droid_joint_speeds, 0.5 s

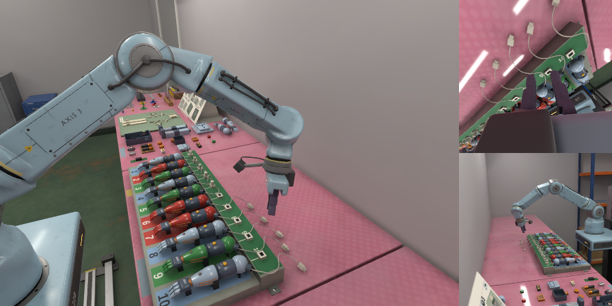R joints -9 54 -19 75 -18 78 0, 641 -44 87, -23 -18 -96, -44 -86 27, 23. Torso joints 512. Base. Camera 351 -501 492, 34 84 -44, 92 -39 -3

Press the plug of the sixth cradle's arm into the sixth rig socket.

[-0.49, 0.20, -0.27, -0.06, 0.11, -0.21, 1.00, 0.68, 0.000, 0.000, 0.000, 0.000]
